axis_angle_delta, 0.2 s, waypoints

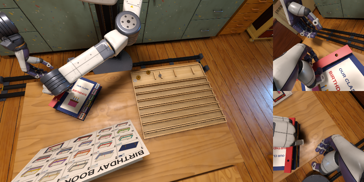R 529 -153 102, -16 59 -79, 67 -52 -53, 31, tips 15 24 124, 21 70 125, 4 70 125, -13 71 121, -27 73 109. L 599 -66 64, -5 8 -100, 25 97 7, 9, tips 17 -30 107, 18 -63 108, 6 -45 63, -10 -43 56, -22 -42 51. Base. Camera 815 269 656, -40 3 -92, -11 99 8

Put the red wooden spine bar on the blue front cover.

right gripper: 3.1; thumb: 0.0 0.0 0.0; index: 0.0 0.0 0.0; little: 0.0 0.0 0.0
left position: 0.1 0.0 -0.2; gripper: 0.0; thumb: 0.0 -0.7 -0.4; index: 0.1 0.7 -0.3; middle: 0.0 0.0 0.0; ring: 0.0 0.1 0.0; little: 0.1 0.1 0.1
base: 0.0 0.0 0.0
